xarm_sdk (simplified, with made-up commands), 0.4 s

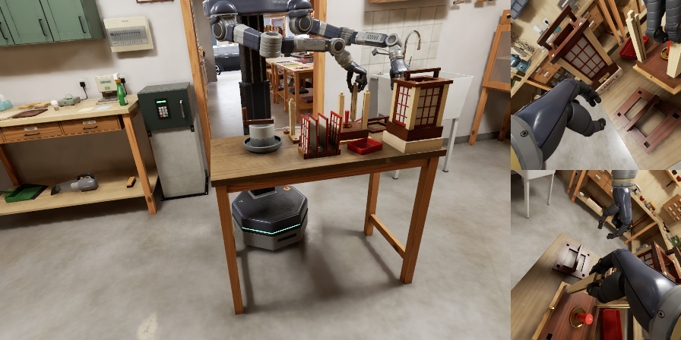R 429 311 1018, -2 1 -100, 31 95 1, 16, tips 16 29 125, 23 59 126, 6 61 125, -10 43 56, -22 42 51. L 479 512 1002, 0 0 -100, -91 41 0, 33, tips 14 -22 124, 24 -71 126, 6 -71 126, -10 -40 66, -21 -39 59. Base. Camera 1555 -679 1303, -84 32 -43, 39 92 -8
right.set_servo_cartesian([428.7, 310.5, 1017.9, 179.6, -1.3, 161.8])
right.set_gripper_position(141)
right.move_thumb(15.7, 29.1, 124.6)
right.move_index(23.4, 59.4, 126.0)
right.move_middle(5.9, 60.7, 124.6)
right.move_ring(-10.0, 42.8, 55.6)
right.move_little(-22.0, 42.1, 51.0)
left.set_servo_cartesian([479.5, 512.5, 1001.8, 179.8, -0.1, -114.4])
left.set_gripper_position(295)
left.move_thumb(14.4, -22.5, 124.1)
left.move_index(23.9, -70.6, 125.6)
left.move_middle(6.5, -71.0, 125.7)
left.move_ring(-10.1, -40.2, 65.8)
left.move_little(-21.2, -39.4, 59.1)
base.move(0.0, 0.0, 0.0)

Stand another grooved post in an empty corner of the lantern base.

right.set_servo_cartesian([428.5, 310.8, 1007.8, 179.6, -1.3, 161.8])
right.set_gripper_position(13)
right.move_thumb(18.9, 50.2, 117.6)
right.move_index(21.2, 46.2, 121.1)
right.move_middle(5.6, 52.8, 121.2)
right.move_ring(-10.1, 43.1, 55.4)
right.move_little(-21.7, 42.2, 51.2)
left.set_servo_cartesian([479.4, 512.2, 1002.0, 179.8, -0.1, -114.4])
left.set_gripper_position(293)
left.move_thumb(14.5, -22.6, 124.1)
left.move_index(23.8, -70.7, 125.6)
left.move_middle(6.5, -70.9, 125.7)
left.move_ring(-10.2, -40.1, 65.8)
left.move_little(-21.5, -39.4, 58.5)
